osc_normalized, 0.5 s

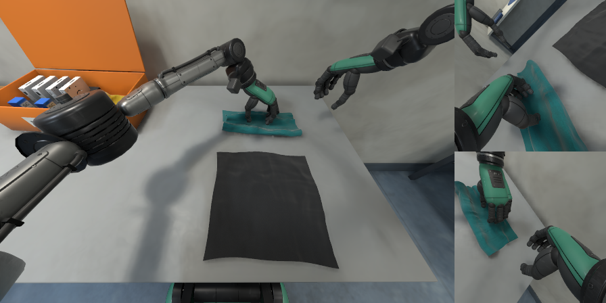R 584 -293 103, -2 -1 -100, 90 43 -2, 42, tips 15 18 124, 21 75 125, 4 75 125, -13 75 121, -28 78 109. L 595 -109 15, 1 0 -100, 9 100 0, 47, tips 14 -16 124, 21 -78 125, 4 -78 125, -13 -79 121, -27 -81 110. Base. Head 0 38. Camera 197 0 368, 60 0 -80, 0 -100 0

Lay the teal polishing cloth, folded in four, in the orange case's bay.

[0.000, 0.000, 0.000, 0.000, 0.000, 0.000, 0.12, 0.000, 0.000, 0.000, 0.000, 0.000, 0.000, 0.000, 0.000, 0.000, 0.000, 0.000, 0.000, 0.000, 0.000, 0.000, 0.000, -0.002, -0.010, 0.000, 0.000, 0.000, 0.34, 0.007, -0.095, -0.019, -0.001, 0.051, -0.008, 0.002, 0.018, -0.005, 0.000, 0.034, 0.000, 0.000, 0.034, 0.000, 0.000, 0.000, 0.000, 0.000, 0.000]
